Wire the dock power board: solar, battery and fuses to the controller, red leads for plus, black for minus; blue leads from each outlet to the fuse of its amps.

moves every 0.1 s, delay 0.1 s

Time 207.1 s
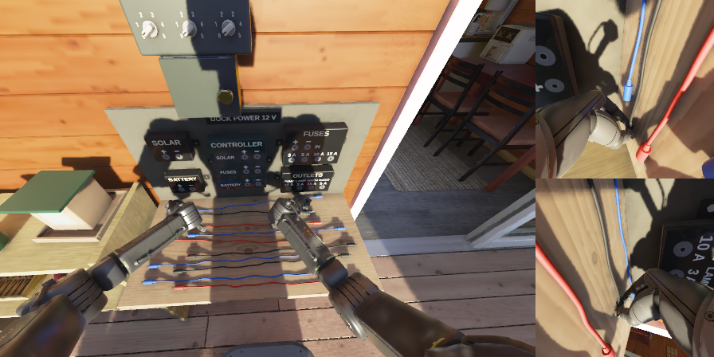C546 R540663362570572500500499600000t512531604i513551605m505537558r492533552l483533547e549622275 L410663355431572493511500401000t512470604i513450605m506464558r492466552l482467547e409607271

R500498497500496500500 L502498497500504500500
R498495494500492500500m500500498r500500498l500500498 L503495495500508500500m500500497r500500498l500500498
R493487490500485500500m500500498r500500498 L508488490500515500500
R487477485500480500500t502513496i503485495m500500498r500501498l500501498 L512479485500520500500t502487496i503515494r500499498l500500498e470487482
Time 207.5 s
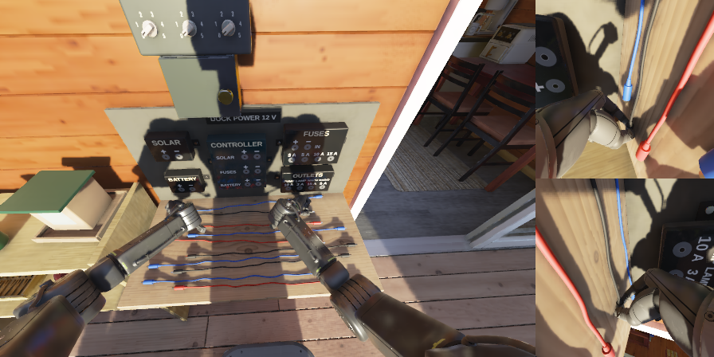C546 R540662361570572503496499600000t512531604i513551605m505537555r492533550l482533545e551623272 L410662354431572496506500400000t512470604i513450606m506464555r492467550l482466544e406606269

R480469482500476500500t501507498i502490497r500501498 L516470479500523500500t501492498i502510497m500499499l500499499e464481479
R473463482500474500500t501510497i501488496m500501498 L518464477500525500500t501491497i501511496m500499499
R468460486500474500500t502513495i501487495m500501499r500501499l500501499 L519459477500525500500t502488496i502513495r499499499
R466458489500474500500t502516494i502485494 L520456478500526500500t502485495i502515494l500499500
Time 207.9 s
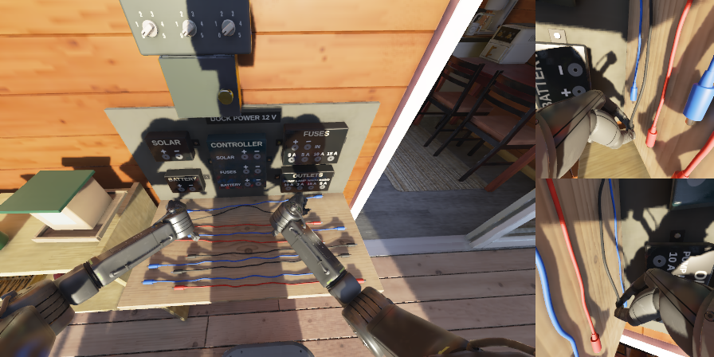C546 R534653357567572520472500596002t512530604i513550605m505537553r492534548l482534543e558626267 L415654350431572512483500401002t512471604i513450606m506463553r492466548l482466543e395600263

R465458491500474500500t502517493i503483493 L520454481500526500500t502483494i503517493
R466457491500473500500t503519492i504481492r499501499l500501500 L520453484499526500500t503481493i503519492r500499499
R466457492500473500500t503520492 L519451487499526500500t503479492i504520491
R467456492500473500500 L519451490500526500500
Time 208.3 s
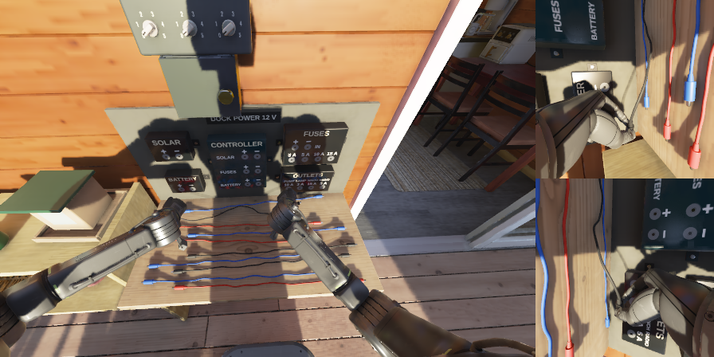C546 R524642356560572535450500586001t512531604i513550605m505538553r492535547l482535543e560625267 L420642345436572528460500408001t513470604i513451605m506463553r491465547l482465543e388594258

R467455493500473500500i504480491r500501500 L519451494500526500500
R467455493500474500500 L518450498500526500500
R467455495500474501500e505486526 L517450503500526500500
R467456496500474501500e510480533 L516450507500526500500
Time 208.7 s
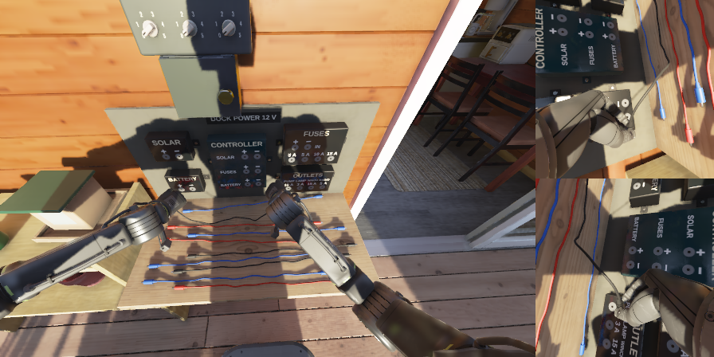C546 R512627354547572552425500567001t512531604i513550605m505538553r491536547l481535543e562622273 L426626344447572545435500424001t513470604i513451605m506463553r492464547l482465543e381582255

R467456498500473500500e509476536 L514451512500526500500
R468457500500473500500 L512453516500526500500
R470458504499473500500 L509455520500525499500
R474460510499473501500 L506459523500525499500
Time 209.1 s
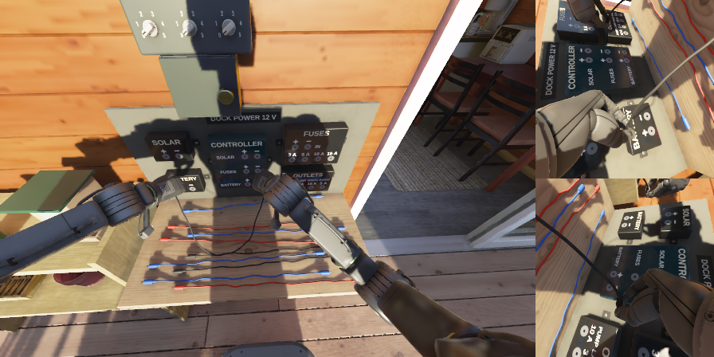C546 R501614354531571563410500543001t512531604i513550605m505538553r491536547l481535543e564615283 L431612348461572557417499445001t513470604i513451605m506463553r492464547l482465543e378573256

R481465516499473501500e508469533 L504464524500525499500
R489470520500474501500e517465532 L502470524501526499500
R496479521500474501500e520467527 L501478521501526499500
R500486520500476501500 L500486518501526500500
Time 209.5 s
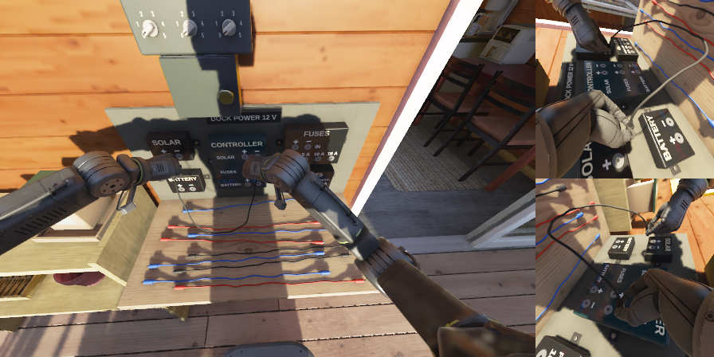C546 R494604358512572569401501517001t512531604i513550605m505538553r491536547l481535543e567606292 L432601355478573565405499469001t513470604i513451605m506463553r492464547l482465543e379569260

R502493516500481501500 L500492513501522500500
R502496511500486501500 L500496509501518500500
L500498505501512499500
Rt502514495i502486495 Lt502483493i503518493
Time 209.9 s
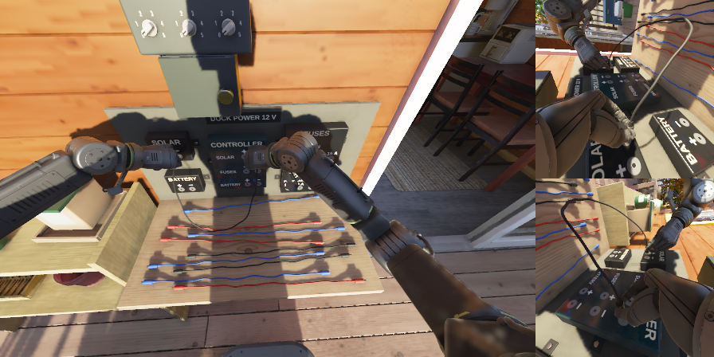C546 R494602363499572569400500498001t512531604i513550605m505538553r491536547l481535543e570602295 L432599360492572569401500489001t513470604i513451605m506463553r492464547l482465543e380569262

Rt502508497i502491497 Lt501489496i502512496l500500499
L501499499t501491497i502510497
hold
Ri501491497
